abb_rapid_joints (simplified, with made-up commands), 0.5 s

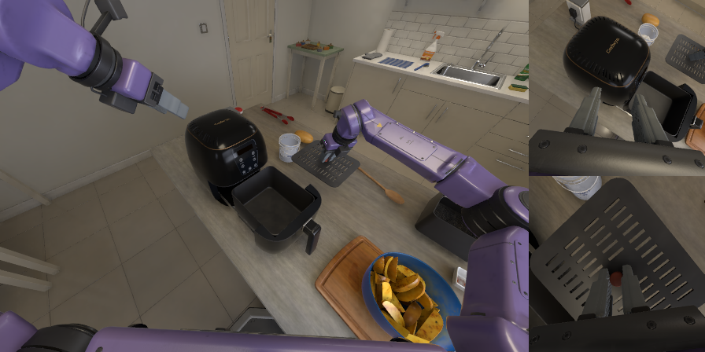R joints 94 43 93 85 56 95 -2, 633 -209 196, 31 8 -95, 25 -97 0, 18. L joints 154 62 68 112 84 91 1, 480 215 457, 59 -24 -77, -37 -93 0, 44. Torso joints 825. Base. Head 2 48. Camera 129 3 639, 67 3 -74, 4 -100 0
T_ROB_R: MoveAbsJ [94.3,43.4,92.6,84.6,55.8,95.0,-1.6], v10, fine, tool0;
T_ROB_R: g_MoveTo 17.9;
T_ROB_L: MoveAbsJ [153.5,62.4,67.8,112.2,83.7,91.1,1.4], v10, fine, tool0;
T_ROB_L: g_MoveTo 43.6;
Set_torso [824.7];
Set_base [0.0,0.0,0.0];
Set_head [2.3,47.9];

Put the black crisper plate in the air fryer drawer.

T_ROB_R: MoveAbsJ [103.6,42.4,95.4,97.3,55.5,108.3,6.1], v300, fine, tool0;
T_ROB_R: g_MoveTo 0.1;
T_ROB_L: MoveAbsJ [153.5,62.5,67.7,112.3,83.7,91.1,1.5], v10, fine, tool0;
Set_head [2.4,47.9];
